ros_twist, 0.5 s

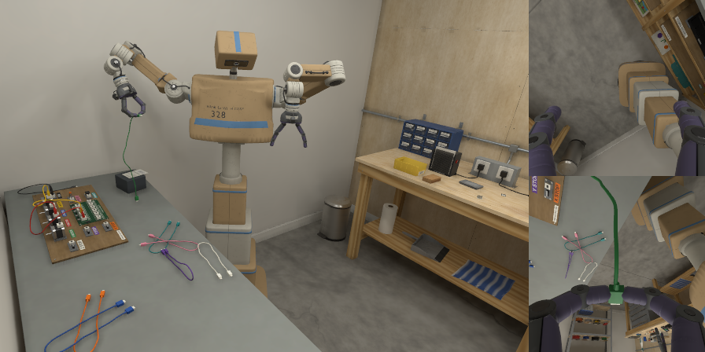R 240 -402 447, 20 45 -87, -87 50 5, 11, tips 0 -14 130, 0 13 130. L 313 263 377, 0 0 -100, 0 -100 0, 126, tips 0 75 146, 0 -74 147. Base. Camera 1753 66 814, -92 6 -38, 4 100 6

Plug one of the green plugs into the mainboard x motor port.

right_twist: {linear: {x: 0.182, y: -0.051, z: -0.151}, angular: {x: 0.35, y: 0.31, z: -1.00}}
right_gripper: {position: 0.000}
right_thumb: {thumb_x: 0.000, thumb_y: 0.013, thumb_z: -0.010}
right_index: {index_x: 0.000, index_y: -0.018, index_z: -0.015}
left_twist: {linear: {x: 0.002, y: -0.001, z: 0.000}, angular: {x: 0.00, y: 0.00, z: 0.00}}
left_gripper: {position: 0.126}
left_thumb: {thumb_x: 0.000, thumb_y: 0.000, thumb_z: 0.000}
left_index: {index_x: 0.000, index_y: 0.000, index_z: 0.000}
cmd_vel: {linear: {x: 0.000, y: 0.000}, angular: {z: 0.000}}
